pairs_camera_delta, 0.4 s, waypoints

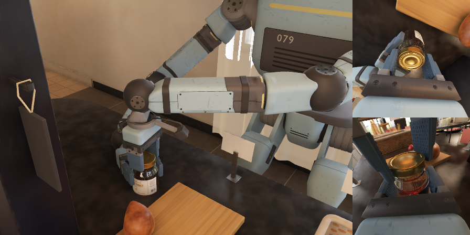R -80 143 823, 45 44 -78, -89 22 -39, 69. L -81 102 801, 0 87 49, -48 43 -77, 58. Camera 583, 0 -87 -49

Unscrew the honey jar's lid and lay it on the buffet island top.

R: position x=+1 y=+0 z=-1 rotation rx=+0.0 ry=+0.0 rz=+0.3 grip=-14 | L: position x=+0 y=-6 z=-3 rotation rx=+0.0 ry=-4.3 rz=-2.4 grip=-12
